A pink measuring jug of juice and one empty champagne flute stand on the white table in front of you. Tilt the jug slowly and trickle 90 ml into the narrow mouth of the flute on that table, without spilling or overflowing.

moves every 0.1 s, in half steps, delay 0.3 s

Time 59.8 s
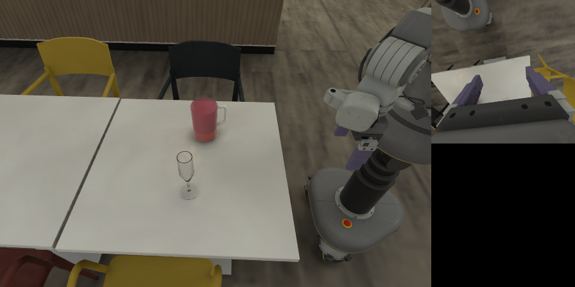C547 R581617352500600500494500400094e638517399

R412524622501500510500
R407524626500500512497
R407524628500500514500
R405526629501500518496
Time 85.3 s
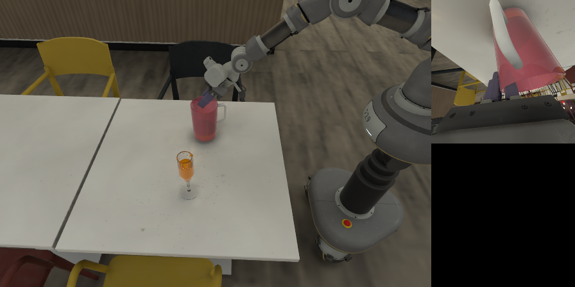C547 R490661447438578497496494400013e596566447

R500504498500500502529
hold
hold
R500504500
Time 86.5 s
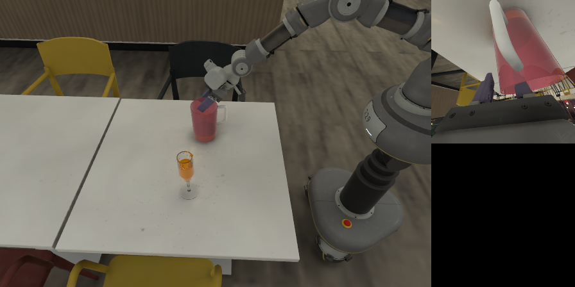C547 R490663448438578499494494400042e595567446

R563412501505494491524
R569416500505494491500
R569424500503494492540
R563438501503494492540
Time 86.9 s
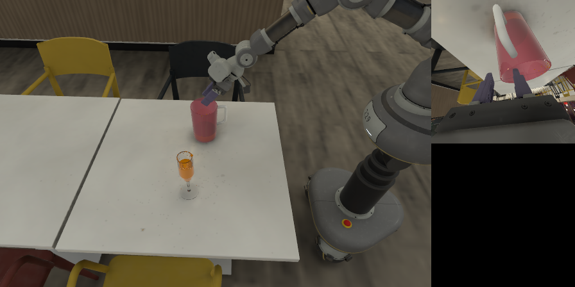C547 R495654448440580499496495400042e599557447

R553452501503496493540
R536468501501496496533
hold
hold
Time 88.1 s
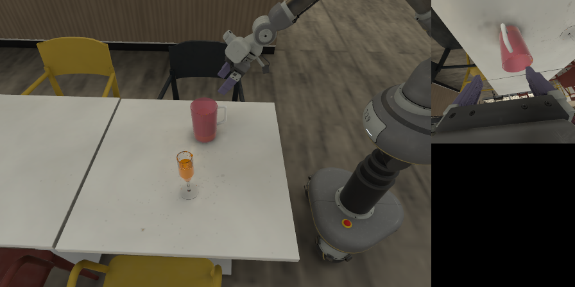C547 R509638448444583498500498400094e610539448

hold
hold
hold
hold
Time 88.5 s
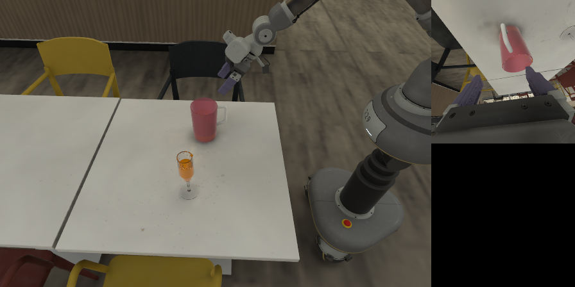C547 R509638448444583498500498400094e610539448

hold
hold
hold
hold
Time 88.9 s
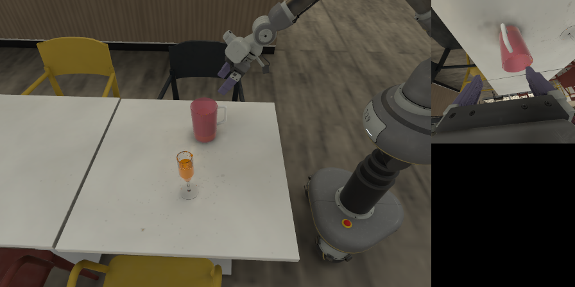C547 R509638448444583498500498400094e610539448

hold
hold
hold
hold
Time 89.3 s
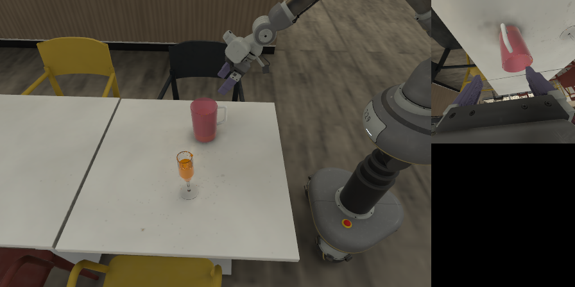C547 R509638448444583498500498400094e610539448

done
